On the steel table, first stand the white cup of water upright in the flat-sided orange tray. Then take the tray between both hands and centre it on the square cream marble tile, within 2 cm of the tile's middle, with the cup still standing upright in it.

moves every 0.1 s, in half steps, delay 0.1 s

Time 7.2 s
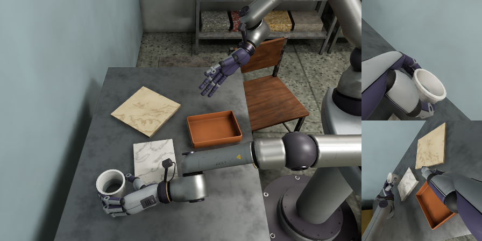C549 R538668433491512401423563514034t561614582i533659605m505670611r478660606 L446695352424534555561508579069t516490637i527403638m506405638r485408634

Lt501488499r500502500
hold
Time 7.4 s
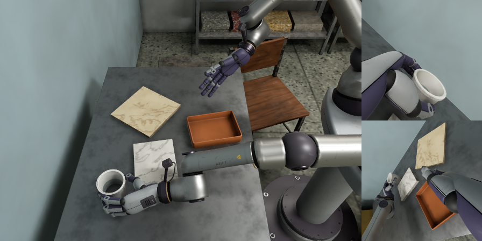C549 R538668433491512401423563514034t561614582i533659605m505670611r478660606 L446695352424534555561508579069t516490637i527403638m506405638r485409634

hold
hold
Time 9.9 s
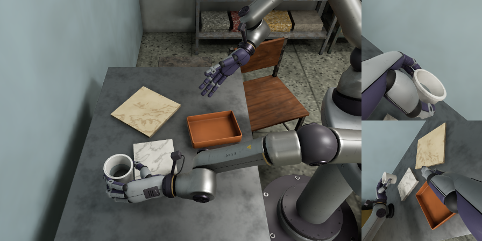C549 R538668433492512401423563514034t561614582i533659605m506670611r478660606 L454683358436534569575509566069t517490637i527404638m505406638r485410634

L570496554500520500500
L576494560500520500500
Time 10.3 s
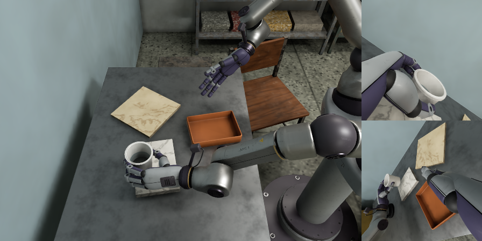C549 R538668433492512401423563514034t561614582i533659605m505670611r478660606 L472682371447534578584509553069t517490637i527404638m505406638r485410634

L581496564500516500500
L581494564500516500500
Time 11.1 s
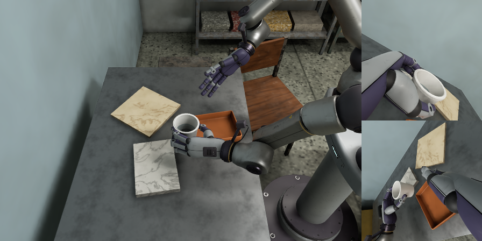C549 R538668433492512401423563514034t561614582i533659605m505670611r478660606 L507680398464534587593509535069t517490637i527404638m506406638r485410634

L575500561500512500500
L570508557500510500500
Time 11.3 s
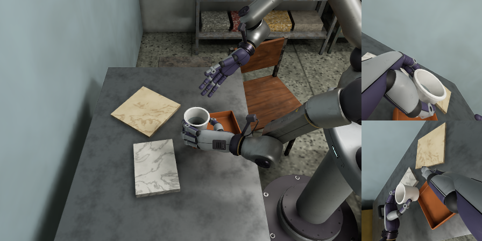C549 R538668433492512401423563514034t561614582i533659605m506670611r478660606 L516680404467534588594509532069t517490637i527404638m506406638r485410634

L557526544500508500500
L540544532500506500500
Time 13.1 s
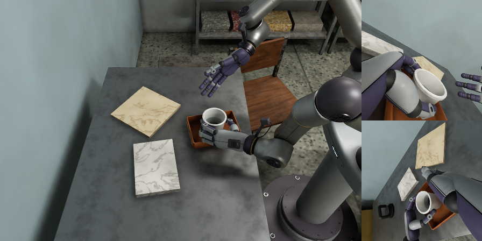C549 R538668433491512401423563514034t561614582i533659605m506670611r478660606 L528695414473534590596509526072t518492637i527402638m506405637r485409634

Lt500507500i501495500m500494500r499493500
Lt499511500i501491500m500489500r499486500
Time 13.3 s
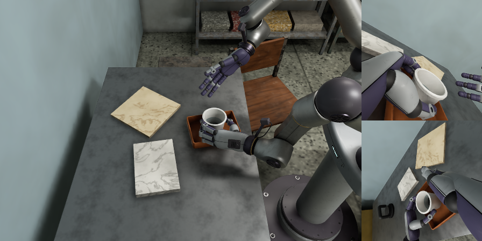C549 R538668433491512401423563514034t561614582i533659605m506670611r478660606 L528695414473534590596509526075t518493637i527401638m506403637r484407634

Lt499514500i501489500m500485500r498481500
Lt499512499m500488500
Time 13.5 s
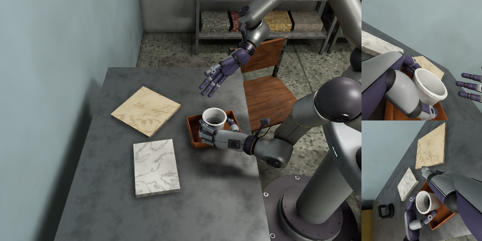C549 R538668433491512401423563514034t561614582i533659605m506670611r478660606 L528695414473534590596509526090t518501637i528394638m505396638r484397634

Li500497500r499492500
Li500497500
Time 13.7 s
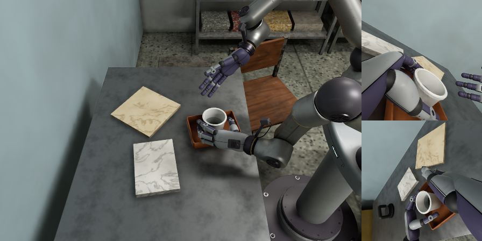C549 R538668433491512401423563514034t561614582i533659605m506670611r478660606 L528695414473534590596509526104t517509637i528389638m505387638r483387634

hold
hold
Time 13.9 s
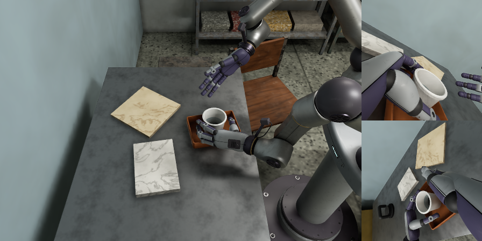C549 R538668433491512401423563514034t561614582i533659605m506670611r478660606 L528695414473534590596509526106t517510636i528388638m506386638r483386634

hold
hold
hold
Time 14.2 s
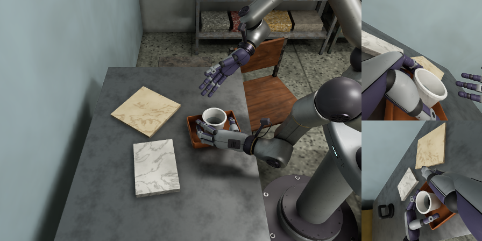C549 R538668433491512401423563514034t561614582i533659605m506670611r478660606 L528695414473534590596509526106t517511636i528386638m506386638r483386634

hold
L500498500
L502492496
L503484493502498501500
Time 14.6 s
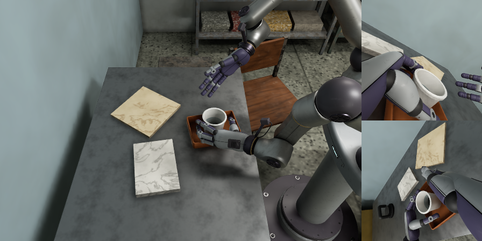C549 R538668433491512401423563514034t561614582i533659605m505670611r478660606 L528694414473534590596509526106t517511636i528386638m505386638r483386634

L503472488504494500500
L504458486509490495500
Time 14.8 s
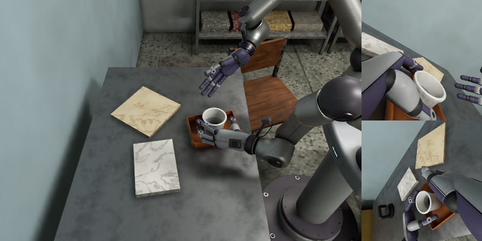C549 R538668433492512401423563514034t561614582i533659605m506670611r478660606 L528692413471533590596509527106t517511636i528386638m506386638r483386634

L505448485513484491500
L509446486517480488500
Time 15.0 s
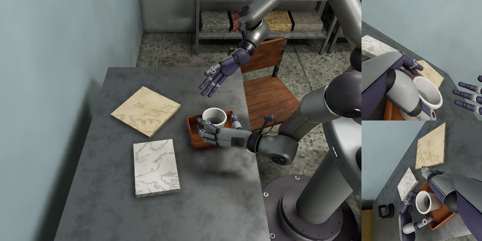C549 R538668433492512401423563514034t561614582i533659605m506670611r478660606 L529687411468531590595505532106t517511636i528386638m505386638r483386634

L514444484519478487500
L520448485522478486500
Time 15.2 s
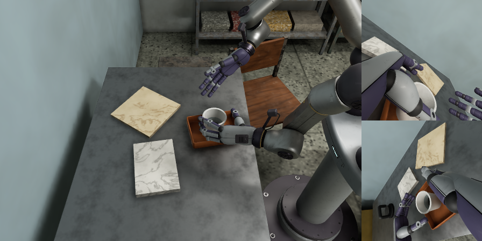C549 R538668433492512401423563514034t561614582i533659605m506670611r478660606 L530681409462526589592499540106t517511636i528386638m505386638r483386634

L532458488523480484500
L544474492520482481500
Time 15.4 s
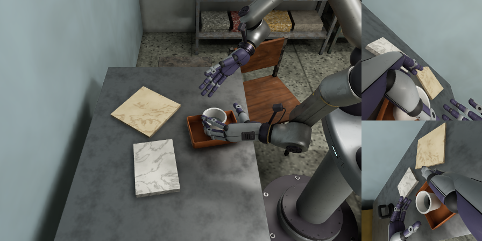C549 R538668433492512401423563514034t561614582i533659605m505670611r478660606 L533675407455520587587487548106t517511636i528386638m505386638r483386634

L548486496519484478500
L548498500520484476500
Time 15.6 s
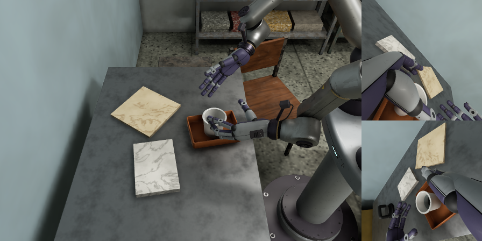C549 R538668433492512401423563514034t561614582i533659605m505670611r478660606 L538673406451518585582477552106t517511636i528386638m506386638r483386634

L543504502516486479500
L537502502514488484500
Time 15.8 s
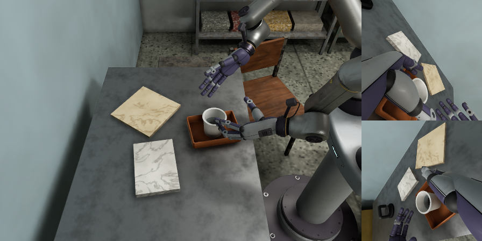C549 R538668433492512401423563514034t561614582i533659605m505670611r478660606 L542673406448517584578468555106t517511636i528386638m506386638r483386634

L526504501510492487500
L515502500506494492500
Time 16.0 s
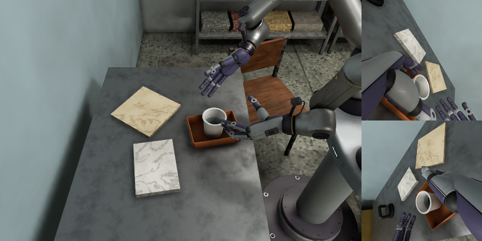C549 R538668433492512401423563514034t561614582i533659605m505670611r478660606 L546673406445516582573462556106t517511636i528386638m505386638r483386634

L506500501
hold
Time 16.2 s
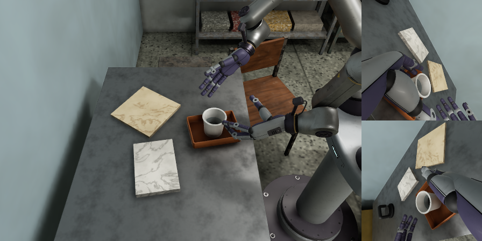C549 R538668433492512401423563514034t561614582i533659605m506670611r478660606 L547673406444516581571459557106t517511636i528386638m506386638r483386634

L500500500
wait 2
Lt519489503i501493497m500496500r500499500
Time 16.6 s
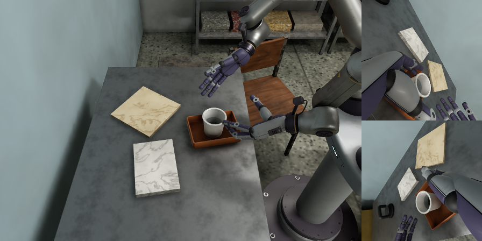C549 R538668433491512401423563514034t561614582i533659605m506670611r478660606 L547673406444516581571459557106t517511636i528386638m505386638r483386634

Lt550461497i503477489m500483498r499491497
Lt564429478i504463476m500466492r498477491
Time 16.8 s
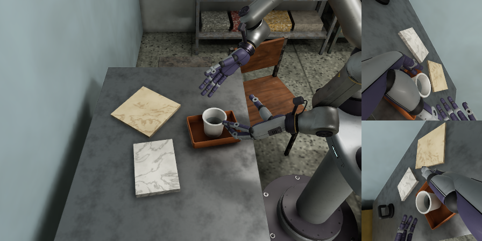C549 R538668433491512401423563514034t561614582i533659605m506670611r478660606 L547673406444516581571459557106t528505638i529382636m505384638r482385634

Lt542408456i504465473m500452477r497466482
Lt499412450i502480482m500463477r497469480
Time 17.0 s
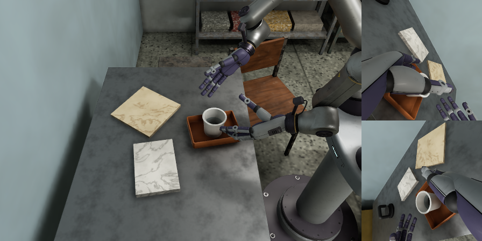C549 R538668433491512401423563514034t561614582i533659605m505670611r478660606 L547673406444516581571459557086t578461626i532357622m506360634r481370629

Li501492491m500485488r498480485
Lt480473483i500497496m500495494r499490490
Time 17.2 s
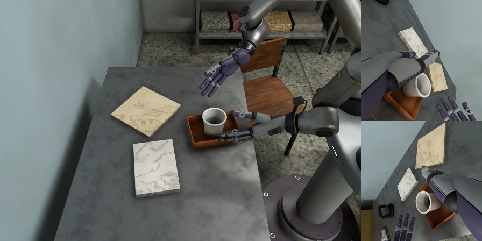C549 R538668433491512401423563514034t561614582i533659605m505670611r478660606 L547673406444516581571459557040t574395586i533344609m506334616r479347613

Lt488491496i500497496m500496495r499494494
R501500498 L499502502t493496499r500496495
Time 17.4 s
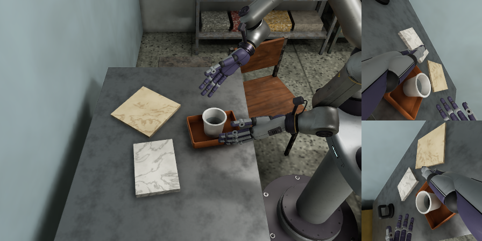C549 R538668433491512401423563514034t561614582i533659605m505670611r478660606 L547673406444516581571459557034t565387582i533342607m505332614r478342609

R498506490499500497500 L498510508t496498500
R495514482501498494500 L499520517499502497500
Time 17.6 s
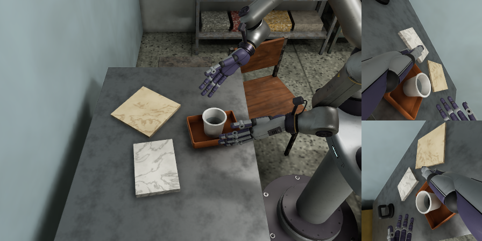C549 R538668432491512401424563514034t561614582i533659605m506670611r478660606 L547674407444516581571459557034t562386582i533341605m506330611r478341607

R493526472501494483500 L500536529498504495500t499499500r500499500
R494536466503492475500 L499548535496506494500t498499500
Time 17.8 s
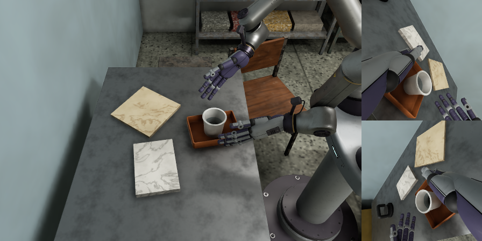C549 R538671429494513401427568513034t561614582i533659605m505670611r478660606 L547678410446517582571458556034t562386582i533341605m505330611r478340606

R495544473504492478500 L498554528t499500500
R498544481503494484500 L498552519496504498500t498499500
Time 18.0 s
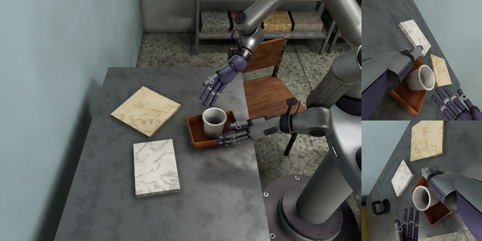C549 R537675426498514401432573512034t561614582i533659605m506670611r478660606 L547682413447519583572458555033t561385582i533341605m505330611r478339606

R500534487 L497536516498502499500t502501500r500499499
R501520483 L497522516t501500500r500500499
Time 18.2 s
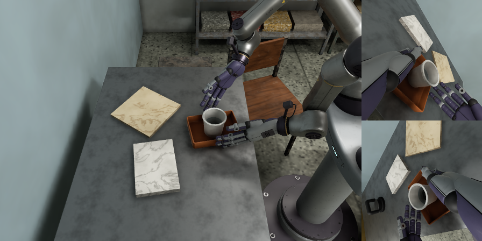C549 R537679425501515401436576511034t561614582i533659605m505670611r478660606 L546687415448520583572458555033t560385582i533341605m506330611r478339606

R504508482 L498510519r500501500
R505502480 L498504519r500499499
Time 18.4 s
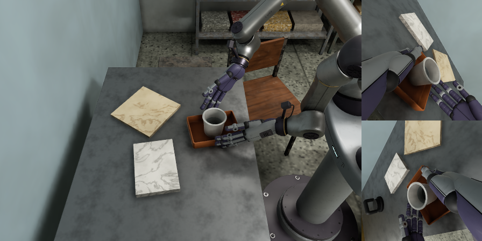C549 R538681423500515401436576511034t561614582i533659605m505670611r478660606 L546689416448520583572458555034t562386582i533341605m506330611r478339605

R503500484m500498503 L499502517t501501500r500501502
R503498488m500497503r500499502 L498502514t501500500
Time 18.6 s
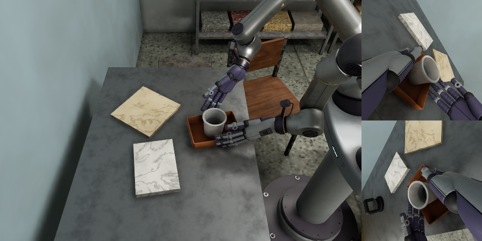C549 R538681421500516401436575512034t561614582i533659605m505672609r478661604 L546689418447521582572459556035t561386582i533341605m505327607r477337603

R502496490m500497503r500499502 L499500511t499500500r500503504
R503492493496498498500m500497503 L500494509t499500500m500504505
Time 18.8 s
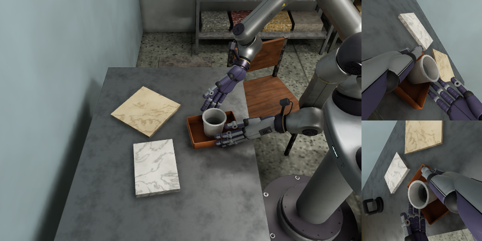C549 R538681421499517401436575513035t561614582i533659605m506672608r478662604 L546689418447522582571459557036t562386582i533341605m505327607r477337603

R503486493m500497503r500497503 L498486508r500504505
R503482493m500496504 L499480506m500505506
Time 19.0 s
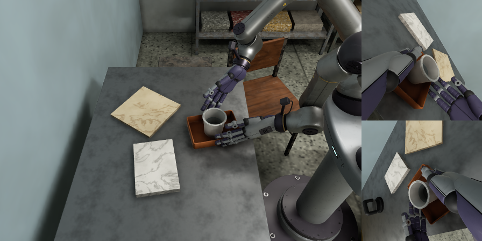C549 R538680421499517401436576513035t561614582i533659605m505673607r477663603 L546688419447522582571458557035t561386582i533341605m506327607r477337603

R503484495 L499482506m500506507
R503488495m500497503r500496505 L499486506m500506508r501504505
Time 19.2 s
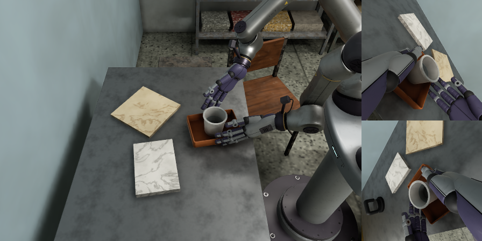C549 R538678421499517401436576514035t561614582i533659605m506673606r477663603 L546686419447521582571458557035t561386582i533341605m506328608r478338603

R501492494m500497504r500497504 Lm500506508r501504505
Lm500507508r501504505
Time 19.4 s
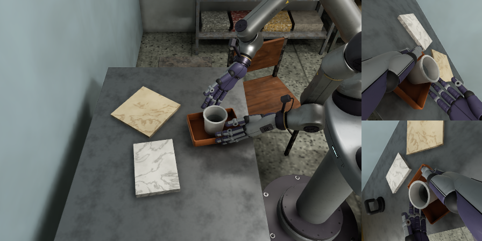C549 R538678421499517401436576514035t561614582i533659605m505673606r477663602 L546686419447521582571458557035t561386582i533341605m506328608r478338604

Rm500496506r501496506 Lm500505506r500504504
Rm500495507r501495507
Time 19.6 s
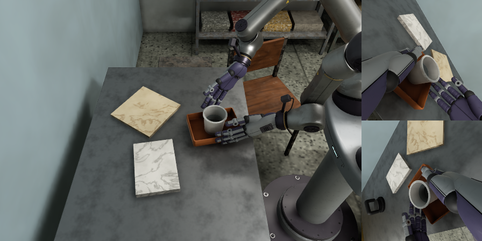C549 R538677421499517401436576514035t561614582i533659605m506674605r477664601 L546686419447521582571458557035t561386582i533341605m506328609r478339605

Rr501493508 Lm500507507r500504504
Rm500493509r501495506
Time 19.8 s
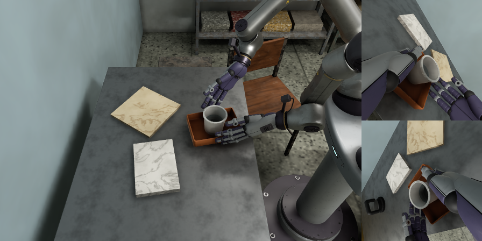C549 R538677421499517401436576514035t561614582i533659605m505673606r477663603 L546686418447521582571458557035t561386582i533341605m505328608r478339604

Rm500492510r501495506 Lm500508509
Rm500491510r501493508 Lm500507508r501505505
